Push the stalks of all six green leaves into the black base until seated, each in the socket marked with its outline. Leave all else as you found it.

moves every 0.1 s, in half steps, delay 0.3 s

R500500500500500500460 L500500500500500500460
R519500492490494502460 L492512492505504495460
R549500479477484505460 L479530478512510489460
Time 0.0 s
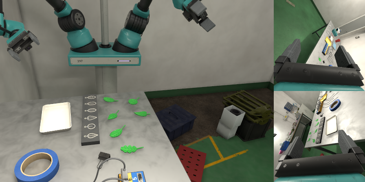C530 R390573453561518423430558458094 L569535449536531412439437453094

R575502467457474507460 L461554463520518481460
R590500462439464511460 L447570454525526476460
R592500463431458513460 L438580448529532473461
R591500468427454514464 L434584449529534471500
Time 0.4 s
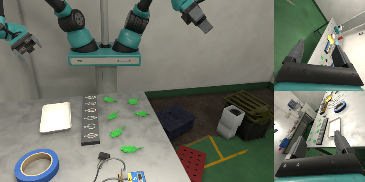C530 R400573449569507428434546441067 L565541444532536412430447452067

R582502472427456514500 L431586454525536472500
R578504475427456514500 L427586457523540474500
R575504478427454512500 L424582461521540475500
R571504478429454513500 L422582464519542475500
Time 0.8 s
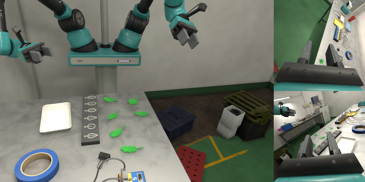C530 R419573441589484457456500410031 L550560433520548415411472464031

R569506479429456513500 L417582467516544478500
R571508476427456514500 L412582470515544484500
R569510477429458513500 L397578477512546499500
R569510477429458513500 L378576484513548520500
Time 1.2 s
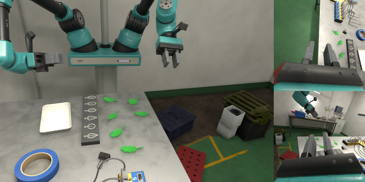C530 R434574437598482500490447416022 L533578425503558419401493491028

R572512474427456514500 L377574488511548520500
R574514472427456514500 L399570489503542505500
R579516468429456513500 L416570490496540493500
R588516460429456513500 L422572490493540485500
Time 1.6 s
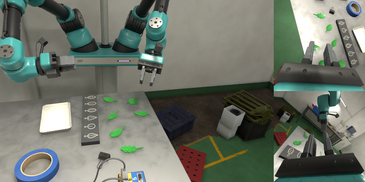C530 R449577431593503537520411458022 L508595421472564428404487525028

R584516461441464511500 L435560494491534486500
R571512468457474509500 L450546495492526490500
R541508481477488505500 L473524498495516495500
R519502492490496502500
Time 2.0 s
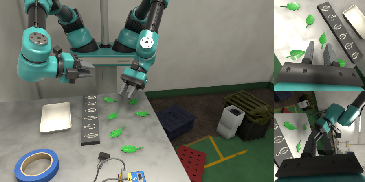C530 R467580423575535555533407514022 L491610419459565436414497552028

R503500497 L500500500
hold
hold
hold
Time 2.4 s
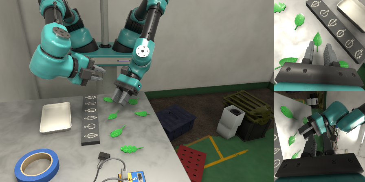C530 R473581420571543556534410527022 L488613419456564437418500558028

L497504497500500500488
L494510493
L494518491
L494520491500498500500
L496518493
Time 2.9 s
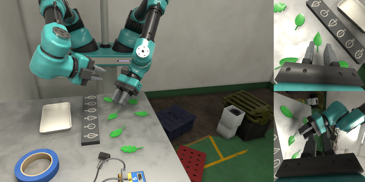C530 R472581420571543556534410526022 L488614418456564437418500558019

L497514497
hold
hold
hold
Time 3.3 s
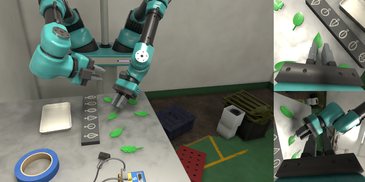C530 R472581420571543556534410526022 L487618417456564437418500557016

L500502500
L500508500
L500512500
L500512500
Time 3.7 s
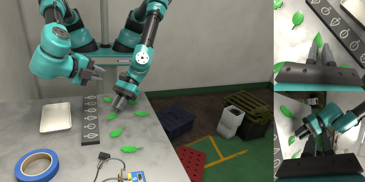C530 R472581420571543556534410526022 L486618417456564437418500557016

L500510500
L502510500
L502512500
L500510500
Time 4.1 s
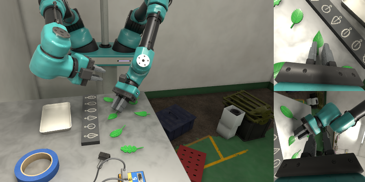C530 R472581420571543556534410526022 L486621417456564437418500557016

L500500500
hold
hold
hold
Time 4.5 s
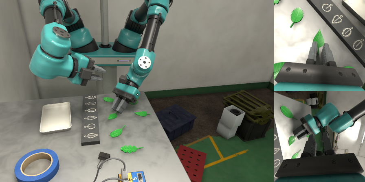C530 R472581420571543556534410526022 L486621417456564437418500557016

hold
hold
L502500498500500500496
L503500495500500500484
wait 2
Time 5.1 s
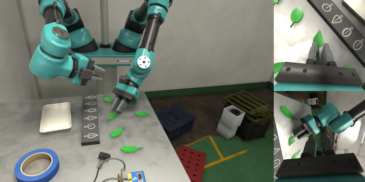C530 R472581420571543556534410526022 L486621417456564437418500557015

hold
hold
hold
L501472504
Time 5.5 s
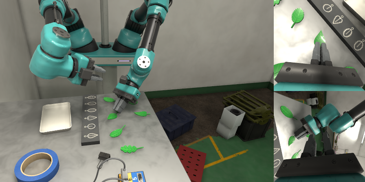C530 R472581420571543556534410526022 L487621416456564437418500557003

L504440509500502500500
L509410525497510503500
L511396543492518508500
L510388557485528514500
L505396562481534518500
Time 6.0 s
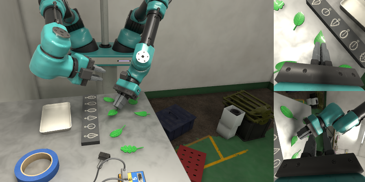C530 R472581420571543556534410526022 L487613418455564437419500558003

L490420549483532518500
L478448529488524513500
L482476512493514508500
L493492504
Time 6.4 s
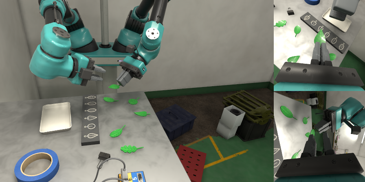C530 R472581420571543556534410526022 L489590430437551442432500573003

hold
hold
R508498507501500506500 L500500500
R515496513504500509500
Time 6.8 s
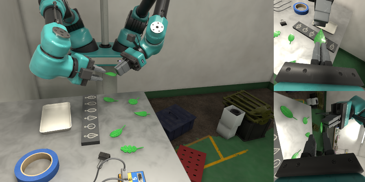C530 R472581420571543556534410526022 L486585432430546446439500579003

R523502520504500507500
R528512525
R532516526
R530518524
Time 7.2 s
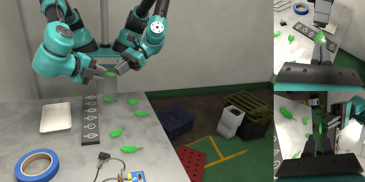C530 R475581422569545556538411525022 L486585432430546446439500579003

R523514520
R515510513
R508506507
hold
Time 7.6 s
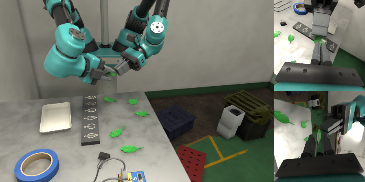C530 R481584428569545557539411524022 L486585432430546446439500579003

hold
R500500498500500502478
hold
R500500500
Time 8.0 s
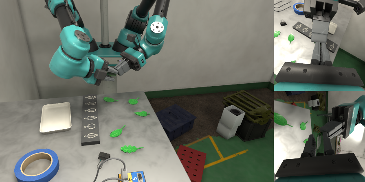C530 R483585429569545556538411525022 L486585432430546446439500579003

hold
hold
hold
hold
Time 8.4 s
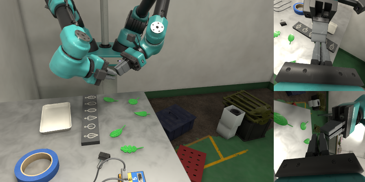C530 R483585429569546557539411524005 L486585432430546445439500579003

hold
L500500500500500500525
hold
hold
hold
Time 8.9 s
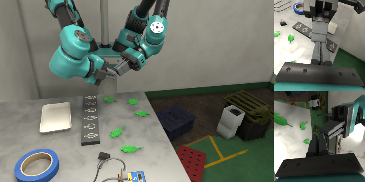C530 R482585429569546557539411524005 L486585432430546446439500579008

hold
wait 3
R487502486485494507500 L510498508502500498500
R475506469471488517500 L521498514502498498500
R469508450457482528500 L533506519503494495500
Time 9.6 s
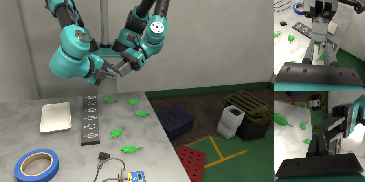C530 R483585429569546557539411524005 L486585432430546446439500579028

R468514437446478536500 L540518524507492494500
R471514433443476537500 L540526524507492494500
R472516428441476538500 L540534522507494492500
R473516424439476540500 L535538519505494493500
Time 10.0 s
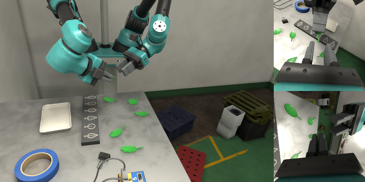C530 R477586421555568549548427549005 L491586436433549445437500577028

R477518423439476540500 L532540517505494493500
R479522423439476540500 L532544516507492492500
R479524421439476540500 L530544516507492494500
R480530416439476538500 L528546514505494495500
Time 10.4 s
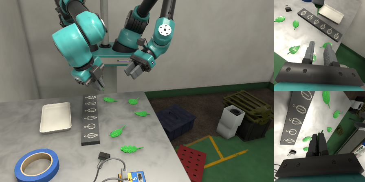C530 R471590405525595520551470581005 L500594440438554443433500574028

R484538418443476537500 L525548513505494495500
R491554432458482525500 L523550511505494495500
R498566453478490513500 L518548508503496495500
R498556474489496506500 L511540506503498497500
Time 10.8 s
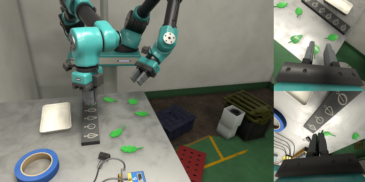C530 R466595388497598479537521591005 L506603444443559443429500570028

R498530492 L507528503
R498512500 L502514502
R500506500
hold
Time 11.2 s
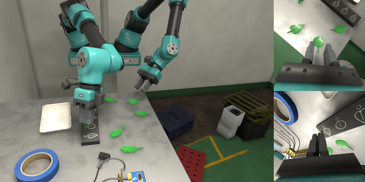C530 R465606379489593464528538588005 L509612445446562443427500568028

hold
R498510498502500498500 L495506497500500500488
R497518497 L493516495500498500500
R499520496502500500500 L490524492
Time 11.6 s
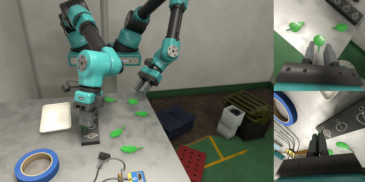C530 R465607379489593464528538588005 L510614445446562443427500568028

R503514497 L490526492
R503510497 L493524495
R502508498 L498518498
hold
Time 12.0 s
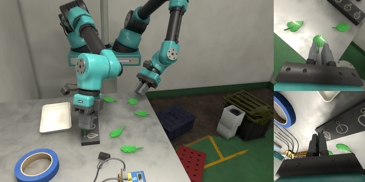C530 R465611378490593465528536589005 L508618444447562443426500568016

hold
hold
R500508500 L500500500500500500484
R500514500
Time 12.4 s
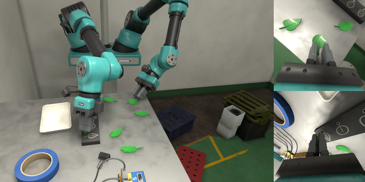C530 R465612378490593465528536589005 L507621444447562443427500568016

R500516500
R500514500
hold
hold
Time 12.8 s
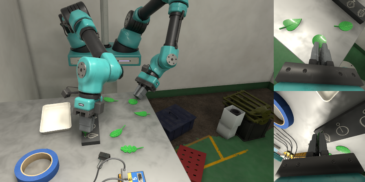C530 R465613378490593465528536589005 L507621444447562443427500568003

R500500500
hold
hold
hold
R500500500500500500517
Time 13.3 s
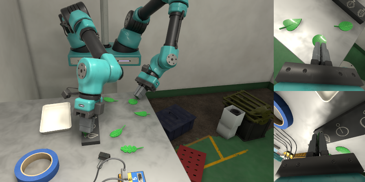C530 R465613378490593465528536589005 L507621444447562443427500568003

hold
hold
hold
hold
hold
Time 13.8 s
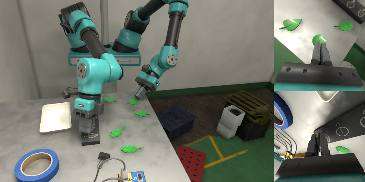C530 R465613378490593465528536589018 L507621444447562443427500568003

R500496502 L500496500
R502484508 L500484498
R505464513 L495468497
R507444521 L491452496498504502500
R506438529505504493500 L487446495497510505500
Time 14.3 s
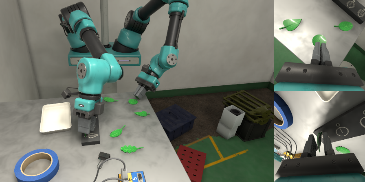C530 R465613379490593465528536589022 L507620444447562443426500568003

R507448541520518477500 L480448492494518510500
R507462552533530464500 L475452489492524512500
R511472559539534455500 L473458489493528514500
R510474563542538450500 L474462491493528514500
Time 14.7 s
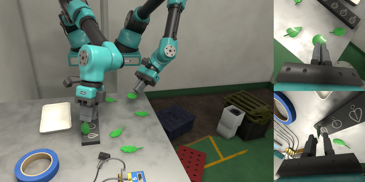C530 R466601384493594468532533589022 L505610443442560444430499571003

R511474567544538449500 L474468491493528514500
R509474570544538449500 L474468491493528516500
R509474572546538449500 L474468491493528516500
R509472572546538449500 L474468491493528514500
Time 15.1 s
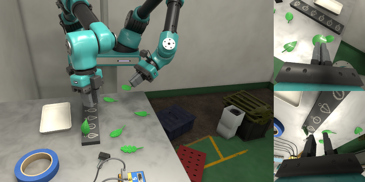C530 R468595397521598494559492580022 L499601441427551455446497584003

R508470574544538449500 L471470490493528514500
R506466576544540449500 L471466488493528516500
R507464578544538449500 L471462488493526514500
R504466577541534452500 L473462489492522512500
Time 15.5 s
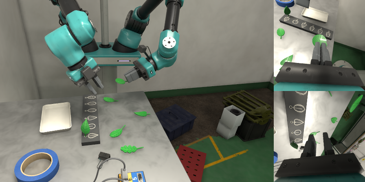C530 R471590413556582513566446552022 L493594439414540470466497594003

R501470563531528465500 L478468493494518510500
R501478543520518477500 L487480495497510507500
R501490522510506488500
L500498500
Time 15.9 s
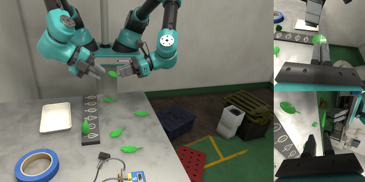C530 R472582429584553514551415514022 L487586436406530484484500599003

R500500498502500500500
hold
R500500500 L500500500500502500500
hold
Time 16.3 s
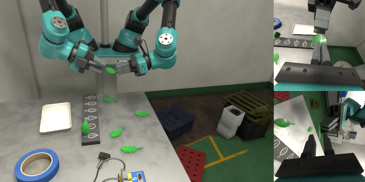C530 R472581434588545512545411507022 L486584436405528487486500599003

L500500498500500500500
R504500501502500500500
R511502502506502501500 L500500500
R521506504509502502500
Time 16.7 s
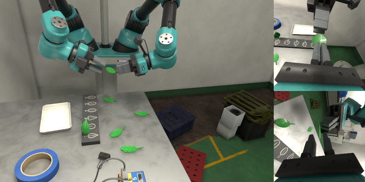C530 R472580433588546512545411506022 L486584436405528488487500599003

R532514505507502503500
R538520506
R532516505
R519510504
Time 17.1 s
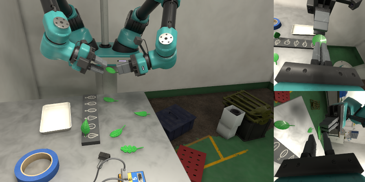C530 R475581434588546513546411502022 L486584436405528487487500599003

R509504502
hold
R500500500
R498500500500500500478
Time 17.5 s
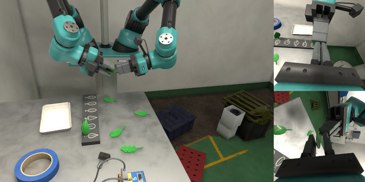C530 R481584435588546513546411501022 L486584436405528487487500599003

hold
R500500500
hold
hold
